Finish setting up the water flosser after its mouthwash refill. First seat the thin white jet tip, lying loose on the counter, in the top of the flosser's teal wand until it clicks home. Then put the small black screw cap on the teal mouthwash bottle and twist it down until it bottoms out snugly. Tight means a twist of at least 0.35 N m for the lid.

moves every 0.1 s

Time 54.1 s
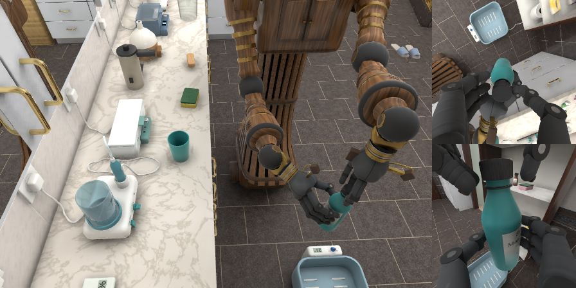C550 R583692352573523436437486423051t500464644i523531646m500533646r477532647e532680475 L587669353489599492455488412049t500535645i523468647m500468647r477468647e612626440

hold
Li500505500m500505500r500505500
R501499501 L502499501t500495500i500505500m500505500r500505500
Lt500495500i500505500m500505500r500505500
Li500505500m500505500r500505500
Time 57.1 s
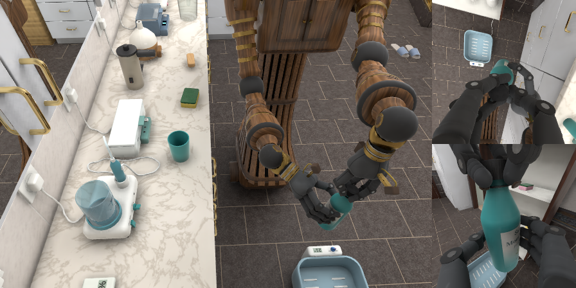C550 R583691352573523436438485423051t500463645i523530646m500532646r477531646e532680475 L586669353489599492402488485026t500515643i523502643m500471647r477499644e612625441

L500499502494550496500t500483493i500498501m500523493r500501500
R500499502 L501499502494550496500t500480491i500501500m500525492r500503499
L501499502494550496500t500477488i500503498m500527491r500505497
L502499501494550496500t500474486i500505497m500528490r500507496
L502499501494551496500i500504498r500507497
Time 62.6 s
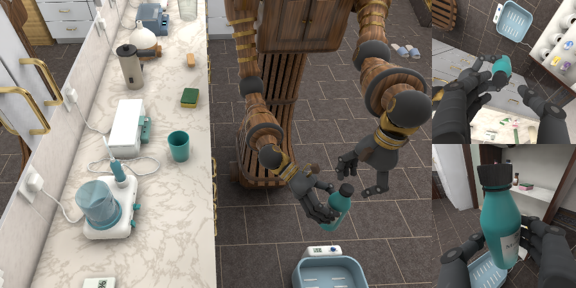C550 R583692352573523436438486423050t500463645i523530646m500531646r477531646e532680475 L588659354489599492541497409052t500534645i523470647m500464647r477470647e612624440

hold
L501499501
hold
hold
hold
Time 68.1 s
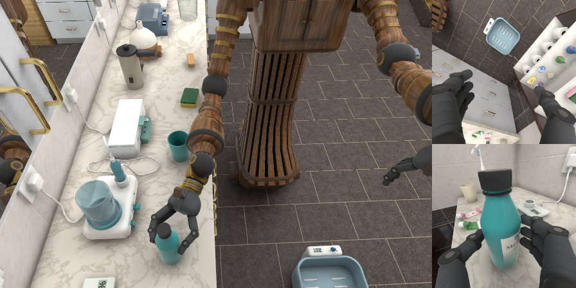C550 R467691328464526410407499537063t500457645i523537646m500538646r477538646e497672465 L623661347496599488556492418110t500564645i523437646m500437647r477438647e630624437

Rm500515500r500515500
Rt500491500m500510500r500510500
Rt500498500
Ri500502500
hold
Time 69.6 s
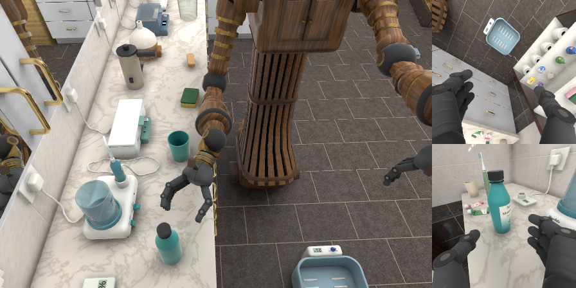C550 R476688353462529412408501540086t500447645i523551646m500551646r477551646e496684487 L623661347496599488556492418110t500564645i523437646m500437647r477438647e630625437

R517484544506502496500
R516475531510501495500 L499500500
R513471510512500495500 L500500500
R507471486511498497500 L500500500
R502475473509497498500
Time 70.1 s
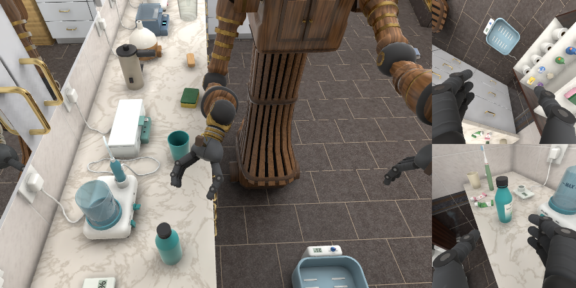C550 R483677361465546418408500540086t500447645i523551646m500551646r477551646e497684487 L624661348496599488556492418110t500564645i523437646m500437647r477438647e630625437

R499481474506497499500 L498500499
R498487483504498499500
hold
hold
hold
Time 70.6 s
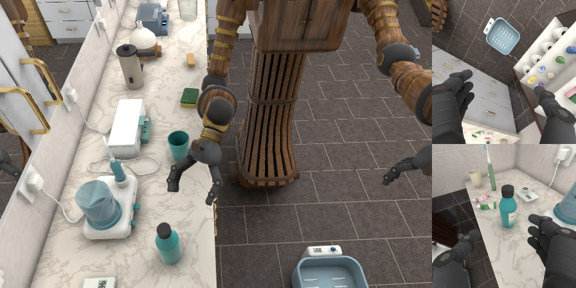C550 R482671353468552421407499537086t500447645i523551646m500551646r477551646e496679476 L623661347496599488556492418110t500564645i523437646m500437647r477438647e630625437

hold
R501500499
hold
hold
R500499501
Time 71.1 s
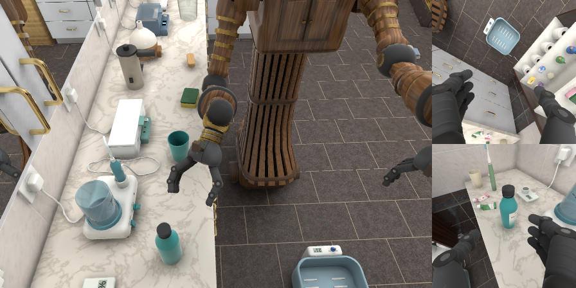C550 R482671353468552421407499537086t500447645i523551646m500551646r477551646e496679476 L623661347496599488556492418110t500564645i523437646m500437647r477438647e630625437

hold
R500499501 L500498501
R501500499 L502500498
R502500497
hold
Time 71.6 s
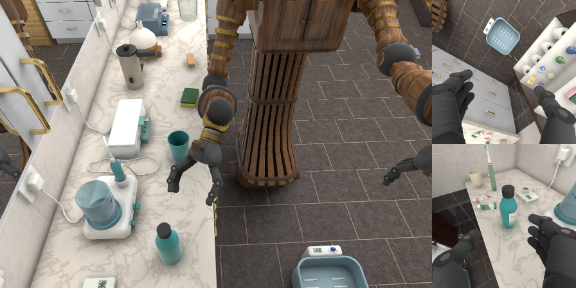C550 R483671353468552421407499537086t500447645i523551646m500551646r477551646e497679476 L623661347496599488556492418110t500564645i523437646m500437647r477438647e630625437

L500499501
hold
hold
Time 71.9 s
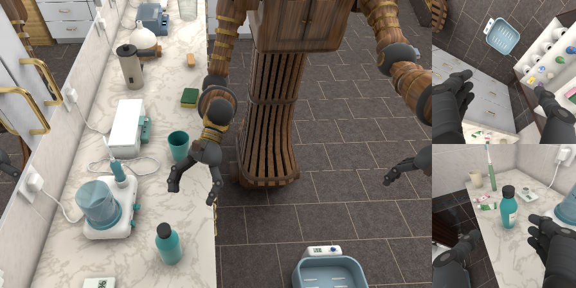C550 R483671353468552421407499537086t500447645i523551646m500551646r477551646e497679476 L623661347496599488556492418110t500564645i523437646m500437647r477438647e630625437

hold
L499500501
L499499501
R499500501
R499500500 L499499500
L499500500
hold
hold
hold
R501499500
hold
hold
hold
hold
hold
hold
hold
hold
hold
hold
L500498502
R500499501
R501500499
L501500499
hold
L500499501
hold
L499500501
hold
hold
L500499500
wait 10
R500499501 L500499501
R499500500 L499499500
R499500500
L499500500
hold
R500499501
hold
R501500500
hold
hold
R500499500
hold
hold
hold
hold
hold
hold
L500498502
R500499501
R501500499
hold
hold
R500499501
L500499501
hold
R499500501 L499500500
hold
hold
L500499501
hold
R500499501 L501499501
R499500500 L499500500
R499500500
hold
hold
R500499501
hold
L500500500
R501499499 L501499500
R501499500 L501499500
hold
hold
hold
hold
R501500499 L501499501
hold
L501501499
hold
R500499501
hold
hold
hold
R499499502 L500499501
hold
L498499500
hold
hold
R500499501
hold
hold
R501500500
hold
hold
hold
R500499500
hold
hold
hold
hold
hold
R501499500
hold
R501500499
hold
hold
hold
R500500501
R499500501 L498500500
hold
hold
hold
hold
R499499501 L500499501
L499500500
hold
hold
hold
hold
hold
L501500500
hold
L500499501
R500499502
R500499501
R501500498 L501500500
R502500497 L501501499
done
